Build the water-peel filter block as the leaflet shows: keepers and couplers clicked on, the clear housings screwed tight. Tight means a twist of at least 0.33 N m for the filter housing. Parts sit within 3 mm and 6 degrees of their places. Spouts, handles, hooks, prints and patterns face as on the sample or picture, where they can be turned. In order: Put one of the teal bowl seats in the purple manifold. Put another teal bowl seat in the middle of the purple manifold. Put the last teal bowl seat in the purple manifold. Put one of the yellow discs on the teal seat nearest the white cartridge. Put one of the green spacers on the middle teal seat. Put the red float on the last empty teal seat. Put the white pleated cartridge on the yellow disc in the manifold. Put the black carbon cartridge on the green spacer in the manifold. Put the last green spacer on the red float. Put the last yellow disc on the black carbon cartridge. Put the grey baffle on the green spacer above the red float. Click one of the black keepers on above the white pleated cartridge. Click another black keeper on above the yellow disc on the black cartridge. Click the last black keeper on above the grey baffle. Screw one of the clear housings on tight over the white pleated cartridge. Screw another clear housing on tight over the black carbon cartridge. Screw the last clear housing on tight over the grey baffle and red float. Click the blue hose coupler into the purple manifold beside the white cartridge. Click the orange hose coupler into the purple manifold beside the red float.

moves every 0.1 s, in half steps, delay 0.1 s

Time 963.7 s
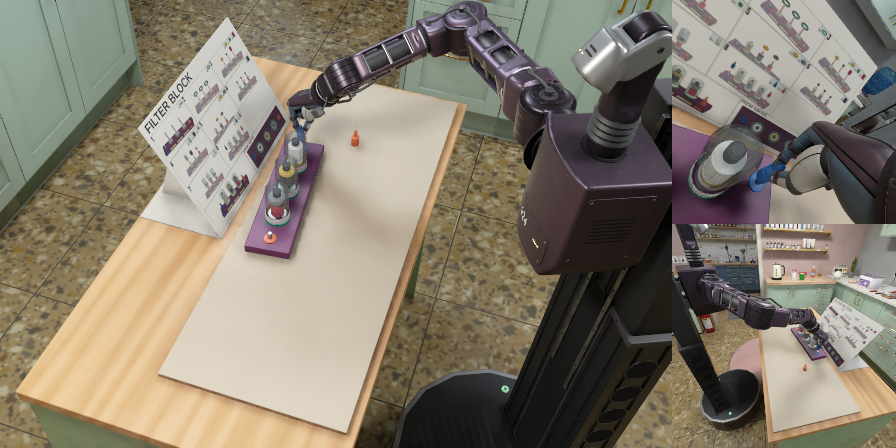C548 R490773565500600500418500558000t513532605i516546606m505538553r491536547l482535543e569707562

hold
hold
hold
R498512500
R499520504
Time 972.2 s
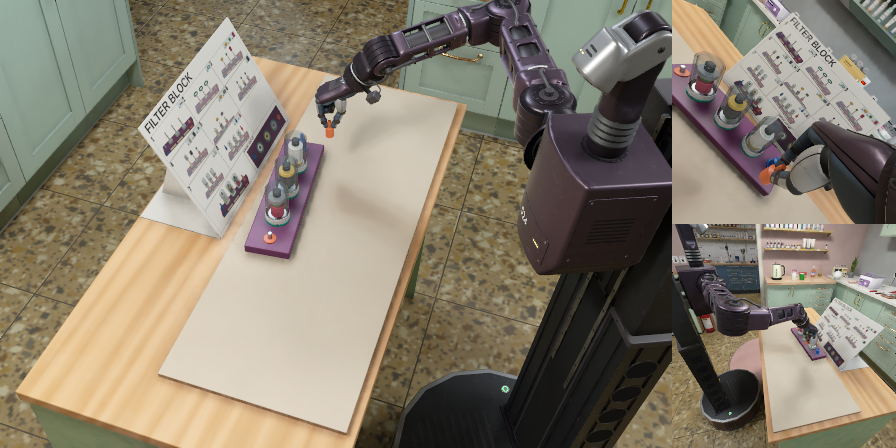C548 R504760554499600501400499509000t512531605i513546606m506538553r492534548l482534544e590703565

R445466411499472498500r500501499l500501499
R444484405500470500500
R445496401500470500500
R446502397500470500500
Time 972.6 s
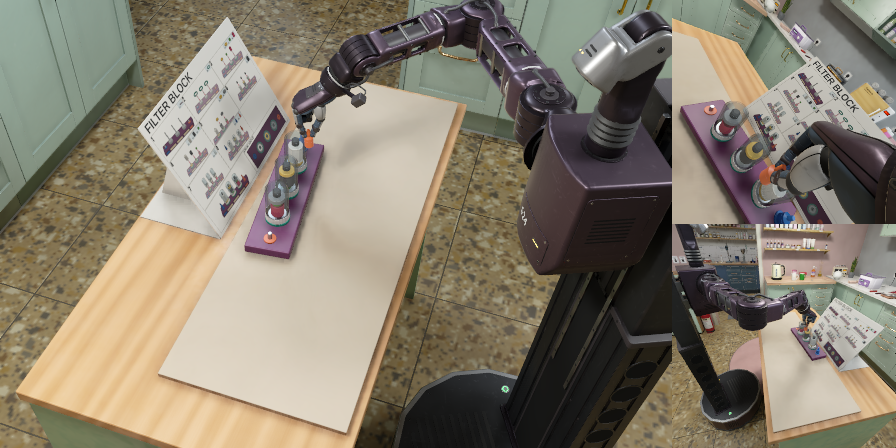C548 R493753535500600500401500488000t512531605i513546606m506538553r492535548l482535543e575704563

R448504396500470500500r499501499
R452504395500472500500
R456504397500472500500
R462508407500474500500
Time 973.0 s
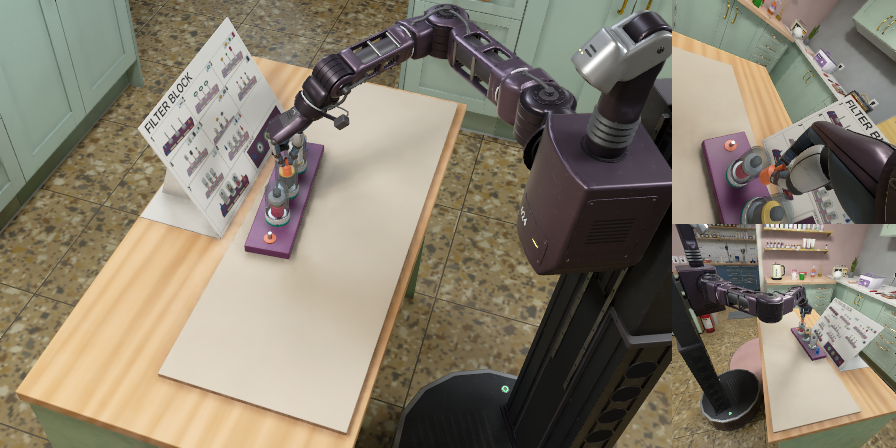C548 R483753513500600501406500467000t512531605i513546606m506538553r491535547l482535543e558706557

R469516423500478500500e476498486
R477534441500484502500
R485556460500490502500
R490572471498492500500
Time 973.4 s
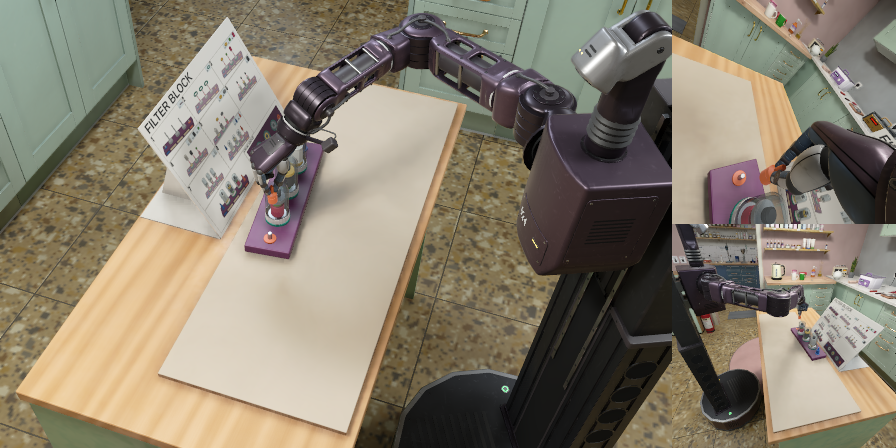C548 R477758498500600501412500453000t512531605i513546606m506538553r491535547l482535543e546707549

R491572484
R494560488500498500500
R497544493
R499526496
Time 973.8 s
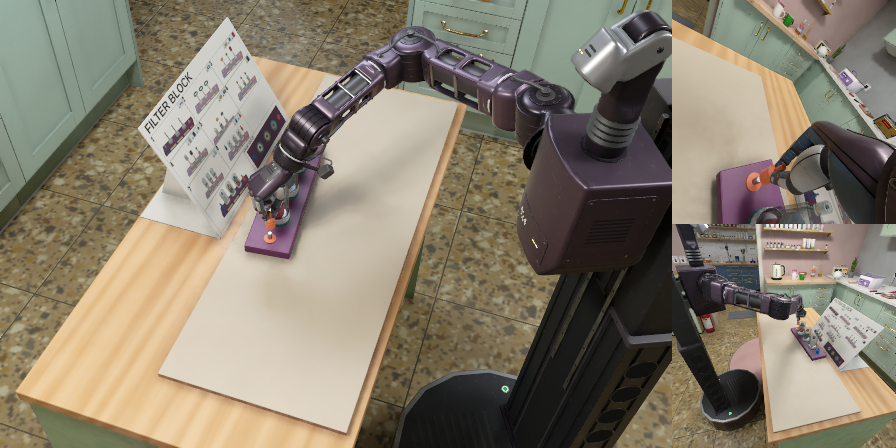C548 R476771495500600500413500451000t512531605i513546606m506538553r491535547l482535543e542713546

hold
hold
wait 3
R496502499
hold
